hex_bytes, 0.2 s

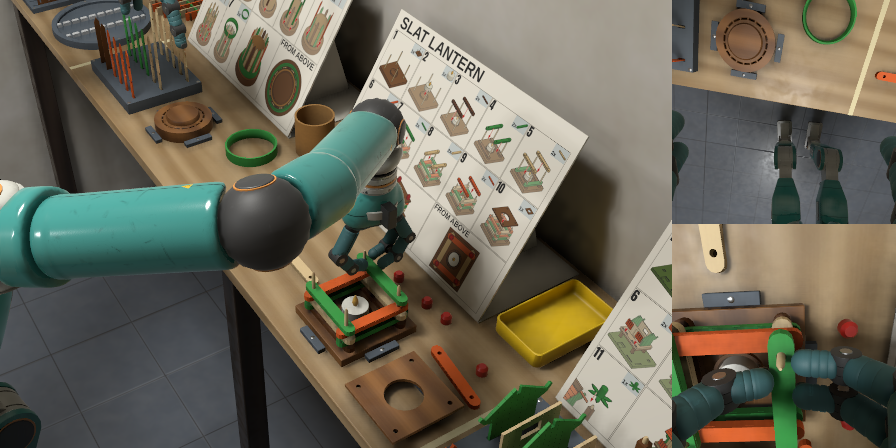R 47 888 976, -1 100 0, 85 0 53, 10, tips 0 -15 129, 12 12 130, -12 12 130. L -284 690 1327, 0 100 0, 63 0 -77, 126, tips 0 75 145, 12 -74 147, -12 -74 147. Base. Camera 953, 0 64 77, 100 0 0

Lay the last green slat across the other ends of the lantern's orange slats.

8078068887ED7EE801FFF800800800800800800800800800800800800800800800000800800800800800800800800800800800800
